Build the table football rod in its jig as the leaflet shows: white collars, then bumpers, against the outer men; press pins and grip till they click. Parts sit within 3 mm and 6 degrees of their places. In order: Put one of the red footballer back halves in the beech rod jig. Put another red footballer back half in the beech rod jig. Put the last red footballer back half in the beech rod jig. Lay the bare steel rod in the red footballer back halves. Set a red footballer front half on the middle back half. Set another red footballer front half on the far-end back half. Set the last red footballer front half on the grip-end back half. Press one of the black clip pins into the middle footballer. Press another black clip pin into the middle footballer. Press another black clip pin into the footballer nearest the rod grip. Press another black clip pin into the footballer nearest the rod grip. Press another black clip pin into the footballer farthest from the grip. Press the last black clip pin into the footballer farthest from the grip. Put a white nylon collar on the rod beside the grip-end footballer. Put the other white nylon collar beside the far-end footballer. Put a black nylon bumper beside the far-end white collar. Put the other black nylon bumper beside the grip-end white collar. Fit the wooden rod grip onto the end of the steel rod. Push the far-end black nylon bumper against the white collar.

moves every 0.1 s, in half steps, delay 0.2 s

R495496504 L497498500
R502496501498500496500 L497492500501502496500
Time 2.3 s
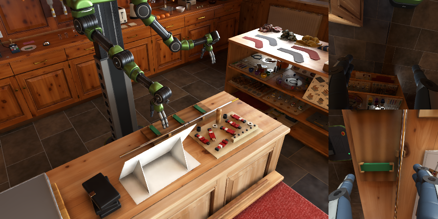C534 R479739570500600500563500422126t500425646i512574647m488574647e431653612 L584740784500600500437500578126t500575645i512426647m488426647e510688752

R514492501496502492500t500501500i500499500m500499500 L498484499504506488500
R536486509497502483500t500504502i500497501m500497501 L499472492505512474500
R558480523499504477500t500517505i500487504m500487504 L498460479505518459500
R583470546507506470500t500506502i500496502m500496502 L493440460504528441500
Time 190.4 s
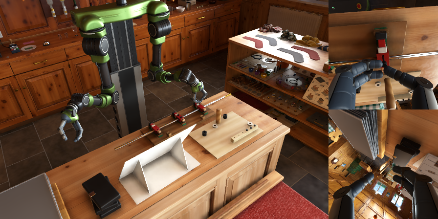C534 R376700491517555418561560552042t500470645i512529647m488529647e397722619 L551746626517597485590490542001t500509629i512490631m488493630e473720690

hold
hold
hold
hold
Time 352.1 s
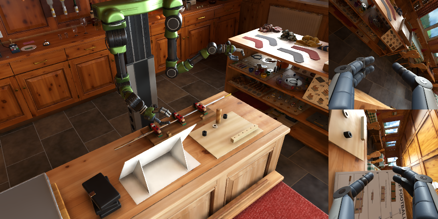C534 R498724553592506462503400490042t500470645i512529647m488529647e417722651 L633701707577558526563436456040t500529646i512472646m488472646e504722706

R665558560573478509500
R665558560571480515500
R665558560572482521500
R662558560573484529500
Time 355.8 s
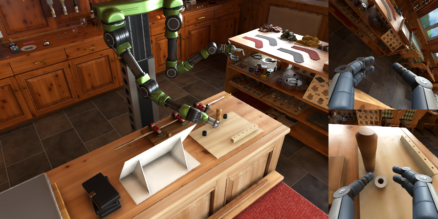C534 R570757582580557519537478410042t500470645i512529647m488529647e465703607 L632701706577559525563436456040t500529646i512472646m488472646e503722706

R499522502
R499516502
R497510500t500504500i500496500m500496500
Rt500505500i500495500m500495500
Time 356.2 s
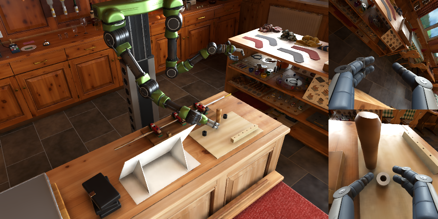C534 R570761582580557519537478410042t500470645i512529647m488529647e465703607 L632701706577559525563436456040t500529646i512472646m488472646e503722706

Ri500495500m500495500
Rt500505500i500495500m500495500
Rt500505500i500495500m500496500
Rt500502500i500499500m500499500
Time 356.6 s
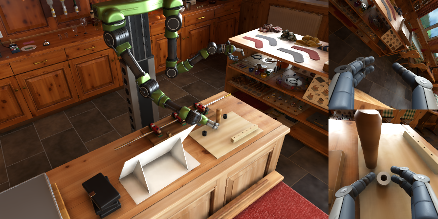C534 R570762583580557519537478410033t500474645i512524646m488524647e466703607 L632701707577559525563436456040t500529646i512472646m488472646e503722706

Rt500504499i500497499m500496499
Rt500507497i500495498m500493498
hold
Rt500506498
Rt500502500i500501501m500495499
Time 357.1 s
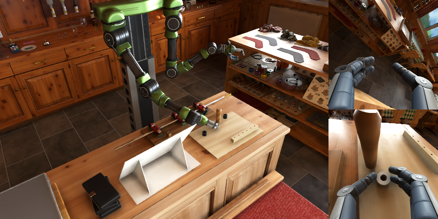C534 R570762582580557519537478410026t500478645i512519646m488522647e466703607 L632701706577559525563436456040t500529646i512472646m488472646e503722706

Rt500500501
hold
Rt500502500
Rt500503499i500499499m500494498
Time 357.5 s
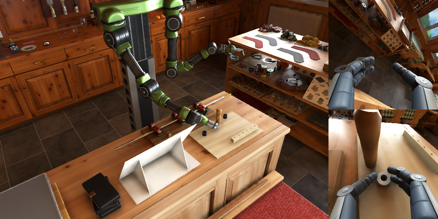C534 R570762582580557519537478410025t500478645i512518646m488522647e466703607 L632701706577559525563436456040t500529646i512472646m488472646e503722706

R497494500t500505498i500498499m500493498
R494480498500502500500i500498499m500492498
R480466487498510499500t500504499i500499500m500493498
R454452471497520500500t500501500i500502501m500495499
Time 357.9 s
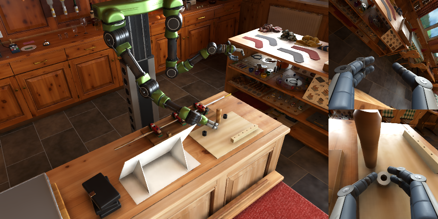C534 R570762582580557519537478410024t500479645i512517645m488522646e466703607 L632701706577559525563436456040t500529646i512472646m488472646e503722706

R423440456498534503500
R396428443500546507500
R376422438503554510500t500503500
R362420438509558512500t500504499i500499500m500494499
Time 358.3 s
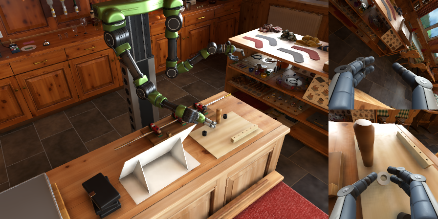C534 R565756578581558510529477407025t500478645i512518646m488522647e458709611 L633701706577559525563436456040t500529646i512472646m488472646e503722706

R355426440513560512500t500505498i500498499m500494498
R347432444518562513500t500506498m500493498
R344442449521564515500t500506498i500498499m500492498
R339450455527564517500i500498500
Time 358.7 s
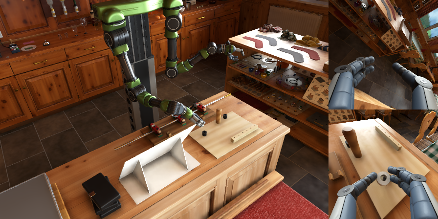C534 R544744568576563488500481402024t500478645i512518646m488522647e442717619 L632701706577559525563436456040t500529646i512472646m488472646e503722706

R335460457531564518500t500506499i500498500m500491498
R333470461535564516500
R331478462538566516500
R331482462541566515500t500507498i500499500m500489497
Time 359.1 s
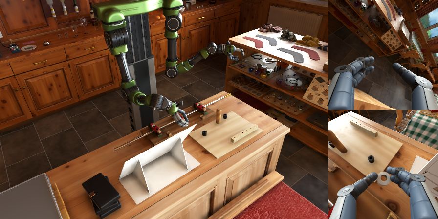C534 R518736559563573473467493406023t500479645i512515645m488522647e431720626 L632701706577559525563436456040t500529646i512472646m488472646e504722706

R330486461544568515500t500505499m500491498
R331490459546568515500t500504499i500501500m500492498
R331492457548570513500t500503499m500493498
R331494452549572511500t500502500i500503501m500494499
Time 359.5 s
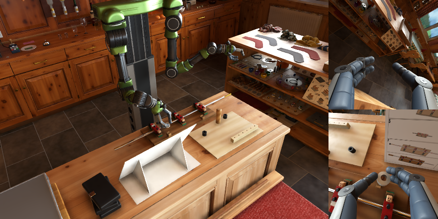C534 R491733553546584470436508424022t500479645i512514645m488522647e425722630 L632701706577558525563436456040t500529646i512472646m488472646e504722706

R332496448552574511500t500501500
R333502443556576509500t500502499m500493498
R335510440560578507500t500503499m500495498
R339518435562578504500t500503499i500501500
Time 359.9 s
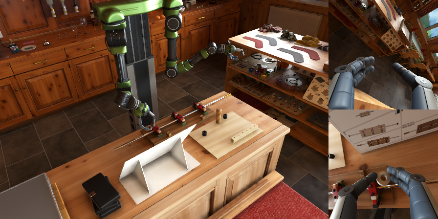C534 R464732546530593480411519458024t500478646i512517646m488522647e422721626 L632701706577558525563436456040t500529646i512472646m488472646e504722706

R344530435564578500500t500504499i500499500m500495498
R353542436566576499500t500506498i500498499m500493498
R363550443567572497500t500508498i500497499m500491498
R374554452566566494500i500497499
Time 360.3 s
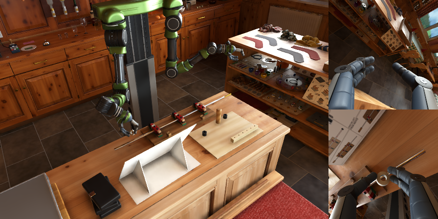C534 R438735536523597502403523506025t500478645i512517646m488521647e417719615 L632701706577558525563436456040t500529646i512472646m488472646e504722706

R389550462562556494500
R406542473555548493500t500505499i500499500m500491498
R427532481542536494500t500503500i500501501m500492498
R450522490530526497500t500502500i500503501m500493498
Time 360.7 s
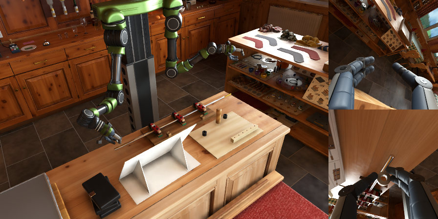C534 R417743528532591527414515549022t500480645i512514645m488522647e408713603 L632701706577558525563436456040t500529646i512472646m488472646e504722706

R468514496518516499500t500502499m500494498
R480508500510510500500t500502499i500503500m500495498
R489504502506504499500t500502499m500496499
R494500501
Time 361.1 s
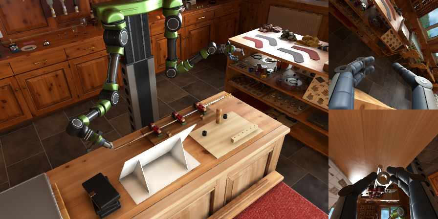C534 R408748526540583539424506565024t500478646i512516646m488522647e402709596 L632701706577558526563436456040t500529646i512472646m488472646e504722706

Rt500504499m500495499
Ri500499500
hold
hold
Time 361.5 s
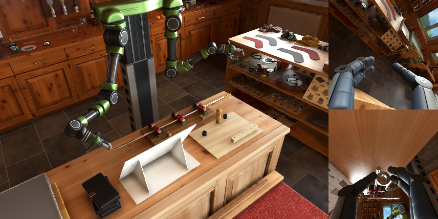C534 R406748525541582541426504567025t500478646i512518646m488522647e401708595 L632701706577558526563436456040t500529646i512472646m488472646e504722706

hold
Rt500503499
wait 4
R502498504
hold
hold
hold
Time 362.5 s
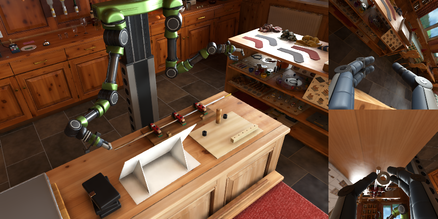C534 R406748526541582541426504567024t500478645i512517646m488522647e401708595 L632701706577558526563436456040t500529646i512472646m488472646e504722706

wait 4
R503508500
R504518498
R506530495
R508536493499500502500
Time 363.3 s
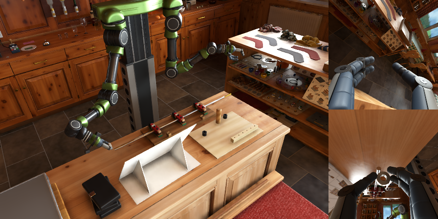C534 R407749525541582541426504567024t500478645i512517646m488522647e402708595 L632701706577558526563436456040t500529646i512472646m488472646e504722706

R509534494
R510530497499498502500
R512520501
R512512507
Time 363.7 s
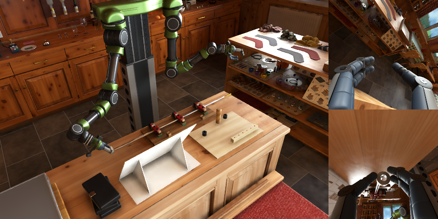C534 R408755524541582541425504567024t500478645i512517646m488522647e402708594 L632701706577558526563436456040t500529646i512472646m488472646e504722706

R513506510
R514502511
R513500510
R511498508
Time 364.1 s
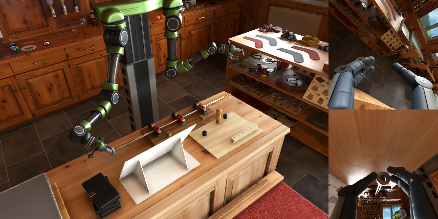C534 R410757525540582541425504566024t500478645i512517646m488522647e403708595 L632701706577558526563436456040t500529646i512472646m488472646e504722706

R508498509
R507498508
R505498506
hold
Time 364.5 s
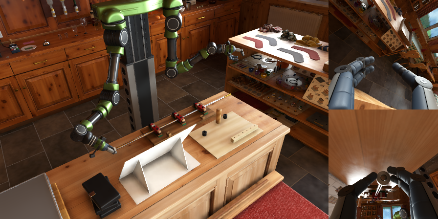C534 R412757526540582541425504566024t500478645i512517646m488522647e404709596 L632701706577558526563436456040t500529646i512472646m488472646e504722706

hold
hold
R510496510
R524496518
R543498532
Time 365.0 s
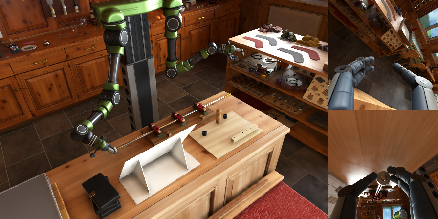C534 R412757526540582541425504566024t500478645i512517646m488522647e404709597 L632701706577558526563436456040t500529646i512472646m488472646e504722706

R564498545m500497499
R586498561
R605498573
R621498585m500496499
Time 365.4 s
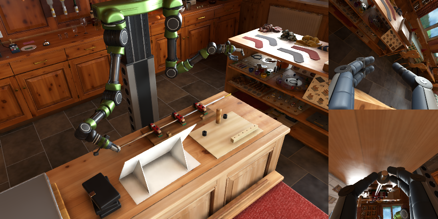C534 R418757530540582541425504566022t500480645i512517646m488520647e407712602 L632701706577558526563436456040t500529646i512472646m488472646e504722706

R633498593
R640498596m500496499
R642498597
R626498588m500497499
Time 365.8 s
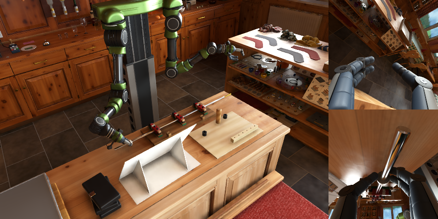C534 R436757542539582540425504566022t500480645i512517646m488521647e415719616 L632701706577558526563436456040t500529646i512472646m488472646e504722706

R604498575
R575498553
R550500537t500501500m500496499
R529500521
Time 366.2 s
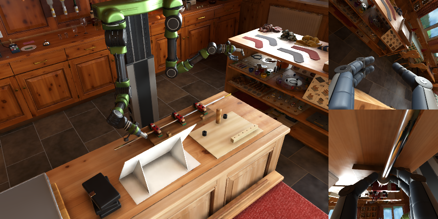C534 R457757557539583541425504566022t500481645i512518646m488521647e420722631 L632701706577558526563436456040t500529646i512472646m488472646e504722706

R518500513
hold
hold
Ri500500501m500497500
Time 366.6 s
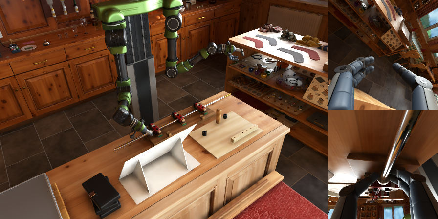C534 R463757561540582541425504566021t500481645i512518646m488521646e421722635 L632701706577558526563436456040t500529646i512472646m488472646e504722706

Rt500499500
hold
Ri500500499
hold
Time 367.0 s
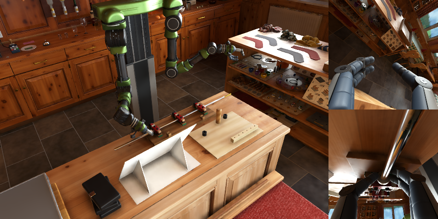C534 R464757562540582541425504566022t500481645i512518647m488522647e421722636 L632701706577558526563436456040t500529646i512472646m488472646e504722706

Rm500497499
Ri500501500
Rt500501500i500499500m500496499
Rt500502500i500498500m500495499
Rt500503499
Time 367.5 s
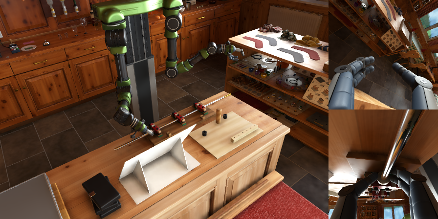C534 R464757562540582541425504566023t500480645i512519646m488521647e421722636 L632701706577558526563436456040t500529646i512472646m488472646e504722706

R502498504
R510498507t500501500i500499500
R514498511t500499500m500496499
R518498513t500498501i500501500
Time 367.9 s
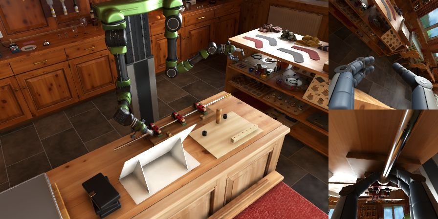C534 R464757562540582541425504566020t500482644i512518646m488521647e421722636 L632701706577558526563436456040t500529646i512472646m488472646e504722706

R516498512m500497500
R513498510
R508498506t500499500
R505500504m500497499
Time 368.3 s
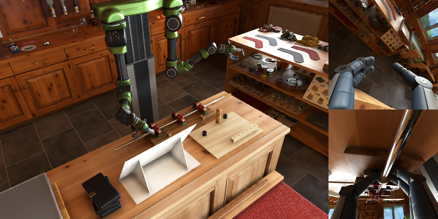C534 R467757563540582541425504566022t500481645i512518646m488521647e421722637 L632701706577558526563436456040t500529646i512472646m488472646e504722706

R503500502t500498500i500501500m500498499
Rt500495500i500505500m500502499
Rt500491500i500509500m500506499
Rt500491500i500509500m500507499
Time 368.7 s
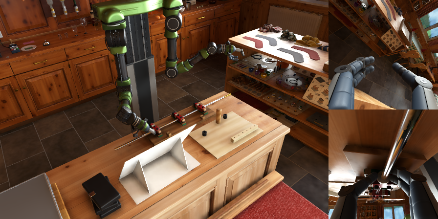C534 R467757564540582541425504566025t500479645i512519646m488522647e421722638 L632701706577558526563436456040t500529646i512472646m488472646e504722706

Rm500506500
hold
hold
Ri500501500
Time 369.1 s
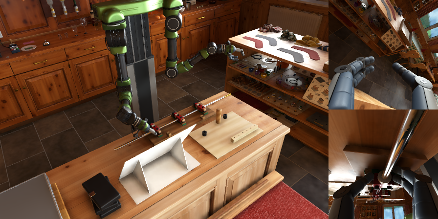C534 R468757564540582541425504566042t500470645i512528646m488529646e421722638 L632701706577558526563436456040t500529646i512472646m488472646e504722706

R499492502
R499482502
R499468502
R499458502
R499458502
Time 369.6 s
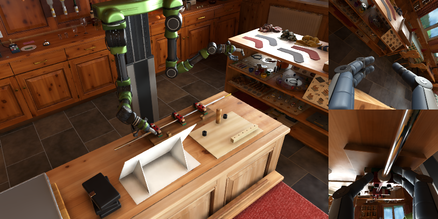C534 R468755564540582541425504566043t500469645i512529646m488530647e421722638 L632701706577558526563436456040t500529646i512472646m488472646e504722706

R499468502
hold
R499490502
hold
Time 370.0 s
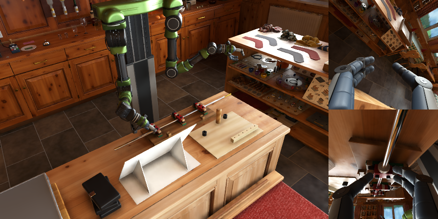C534 R468749564540582540425504566043t500469645i512529646m488530647e421722637 L632701706577558526563436456040t500529646i512472646m488472646e504722706

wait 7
R497500500
hold
hold
hold
R503488510494500501500t500502500i500498500m500498500
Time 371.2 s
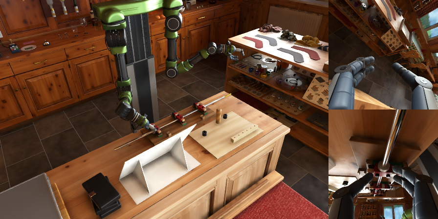C534 R468749564540582541425504566043t500469645i512529646m488530647e421722636 L632701706577558526563436456040t500529646i512472646m488472646e504722706

R509476519486500499500t500503500
R510454540473504500500t500502500
R509430559461508496500t500502500i500498500m500498500
R510398574450510493500t500500501i500499500m500499500
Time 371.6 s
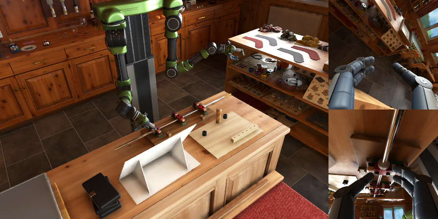C534 R468747565540584537425507566040t500471645i512528646m488528646e421723638 L632701706577558526563436456040t500529646i512472646m488472646e504722706

R517376577443508490500
R546372556440500488500t500499500i500501500
R578386533438488486500
R612414530440472488500
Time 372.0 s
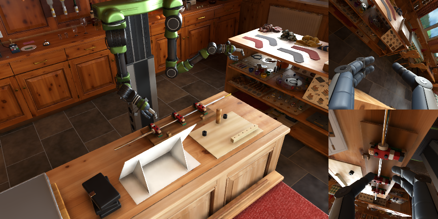C534 R471731576544589511429527565038t500472646i512527646m488527646e417722655 L632701707577558526563436456040t500529646i512472646m488472646e504722706

R634442547443458490500
R642460573445448494500
R641470595444442496500
R631470612442438494500
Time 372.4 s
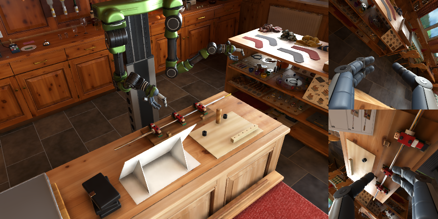C534 R489718581549586489423549540039t500471645i512528646m488527646e411720660 L632701706577558526563436456040t500529646i512472646m488472646e504722706

R623468623439436492500
R611462632434434488500
R603458636429436485500
R592448638424440481500
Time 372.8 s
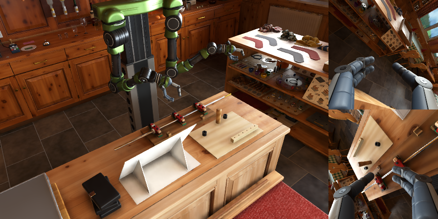C534 R510713598556580479418557495039t500471645i512528646m488527646e405721655 L632701706577558526563436456040t500529646i512472646m488472646e504722706

R584448635424444478500
R579472618427452481500
R580508597434462488500
R598548563442474497500
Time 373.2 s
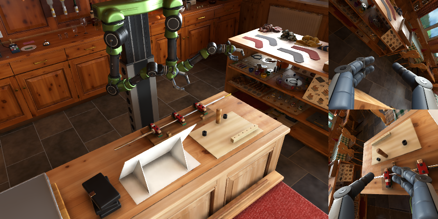C534 R526704619572563469432551447039t500471645i512528646m488527646e401721649 L632701706577558526563436456040t500529646i512472646m488472646e504722706

R621572532452486504500
R635588506462496511500
R640596486467502518500
R636602471472506521500
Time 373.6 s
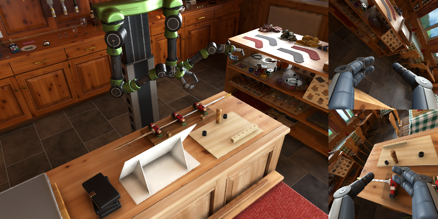C534 R542711628577551461442531425039t500471645i512528646m488527646e408722643 L632701707577558525563436456040t500529646i512472646m488472646e504722706

R631606460474510525500
R626606447476514529500
R621604438478516533500
R613598432479516535500
